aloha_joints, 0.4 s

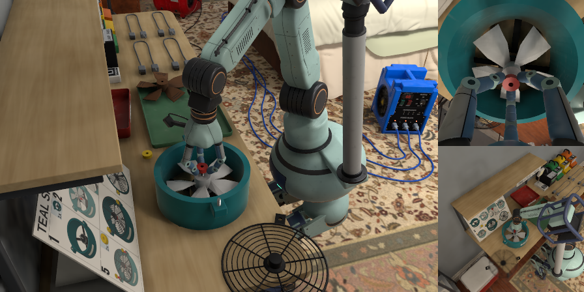R joints -36 1 104 -10 63 -165, 358 232 100, 4 1 -100, -91 -42 -4, 24, tips 0 -20 146, 18 10 146, -17 10 146. Torso joints 86. Base. Camera 529 974 772, -22 -75 -62, -96 27 1
[-0.633, 0.016, 1.815, -0.166, 1.096, -2.880, 0.17, 0.000, -0.020, 0.146, 0.018, 0.010, 0.146, -0.017, 0.010, 0.146, 0.086, 0.000, 0.000, 0.000]

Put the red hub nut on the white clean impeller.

[-0.631, 0.024, 1.830, -0.168, 1.073, -2.878, 0.07, 0.000, -0.013, 0.144, 0.010, 0.005, 0.142, -0.009, 0.005, 0.142, 0.086, 0.000, 0.000, 0.000]
